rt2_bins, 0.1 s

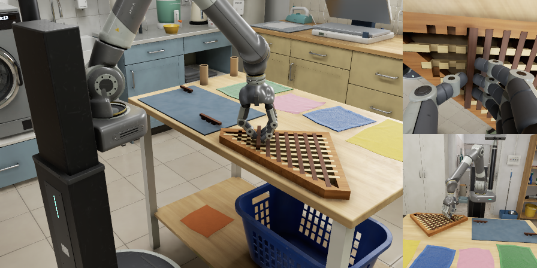R 412 -344 62, 5 -7 -100, 59 -80 9, 8, tips 0 -16 175, 30 16 177, 0 15 178, -30 14 178. Base. Camera -572 -1050 612, 65 64 -42, 70 -72 -2

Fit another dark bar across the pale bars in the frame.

0 128 128 126 128 128 129 255 128 128 128 128 128 128 128 128 128 128 128 128 128 128 128
